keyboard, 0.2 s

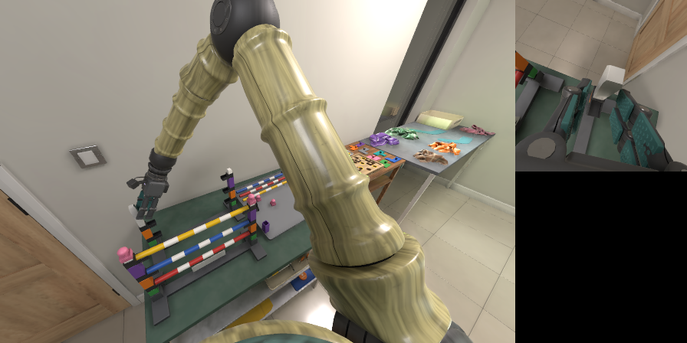R -434 500 452, -44 84 -32, -59 -1 81, 39. Base. Camera 744, 0 57 82, 100 0 0

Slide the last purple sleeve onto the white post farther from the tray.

> d28 r24 w15
